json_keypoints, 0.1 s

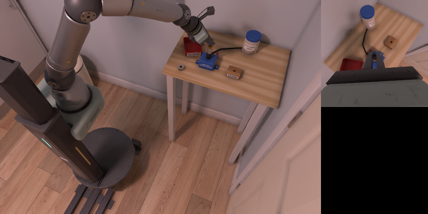R 446 -493 147, 41 -49 -77, -77 -64 0, 11. Base. Camera -360 -642 890, 48 25 -84, 40 -92 -5
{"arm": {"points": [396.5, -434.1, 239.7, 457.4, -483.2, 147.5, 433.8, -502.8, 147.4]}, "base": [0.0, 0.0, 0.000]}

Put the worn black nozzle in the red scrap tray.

{"arm": {"points": [395.9, -433.4, 259.0, 453.2, -486.5, 167.4, 437.8, -499.3, 167.4]}}
